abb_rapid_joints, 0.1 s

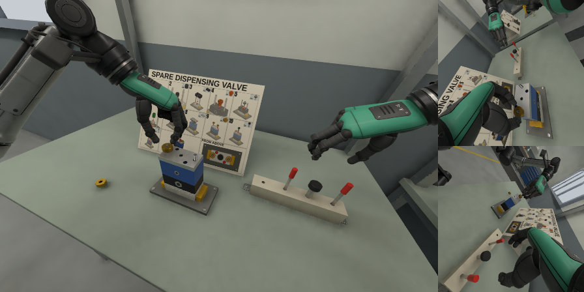R joints 146 109 -96 127 115 -86 -43, 378 -354 181, 25 -10 -96, 44 90 2, 64, tips 15 7 124, 23 86 125, 7 86 125, -10 40 66, -22 39 59. L joints 88 17 -39 87 89 -102 -33, 516 6 180, 1 1 -100, 11 99 1, 23, tips 19 -27 124, 24 -65 126, 5 -64 125, -10 -43 56, -22 -42 51. Torso joints 144. Base. Head -16 22. Camera 207 -26 375, 77 -25 -59, -26 -96 7
T_ROB_R: MoveAbsJ [146.2,109.0,-95.8,126.9,115.3,-85.8,-43.3], vmax, fine, tool0;
T_ROB_R: g_MoveTo 63.6;
T_ROB_R: Set_thumb [14.9,7.3,124.4];
T_ROB_R: Set_index [23.3,86.0,125.2];
T_ROB_R: Set_middle [6.7,85.9,125.0];
T_ROB_R: Set_ring [-9.7,40.2,65.7];
T_ROB_R: Set_little [-21.6,39.3,59.2];
T_ROB_L: MoveAbsJ [88.1,17.3,-39.5,86.8,89.4,-102.3,-32.6], vmax, fine, tool0;
T_ROB_L: g_MoveTo 22.8;
T_ROB_L: Set_thumb [18.6,-26.6,124.4];
T_ROB_L: Set_index [24.0,-64.6,125.6];
T_ROB_L: Set_middle [5.4,-64.2,125.2];
T_ROB_L: Set_ring [-10.3,-42.8,56.0];
T_ROB_L: Set_little [-22.0,-41.6,50.7];
Set_torso [143.9];
Set_base [0.0,0.0,0.0];
Set_head [-15.8,21.6];

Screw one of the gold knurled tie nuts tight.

T_ROB_R: MoveAbsJ [146.2,108.9,-95.8,127.0,115.2,-85.8,-43.2], vmax, fine, tool0;
T_ROB_R: g_MoveTo 63.3;
T_ROB_R: Set_thumb [14.7,6.7,124.4];
T_ROB_R: Set_index [23.3,85.9,125.2];
T_ROB_R: Set_middle [6.7,86.5,124.9];
T_ROB_R: Set_ring [-10.0,40.3,65.5];
T_ROB_R: Set_little [-21.4,39.2,59.2];
T_ROB_L: MoveAbsJ [86.8,22.2,-36.2,93.2,87.4,-99.6,-29.8], vmax, fine, tool0;
T_ROB_L: g_MoveTo 42.0;
T_ROB_L: Set_thumb [16.2,-16.0,124.4];
T_ROB_L: Set_index [24.0,-76.8,125.7];
T_ROB_L: Set_middle [5.9,-76.4,125.2];
T_ROB_L: Set_ring [-10.3,-42.3,59.5];
T_ROB_L: Set_little [-21.4,-40.1,53.7];
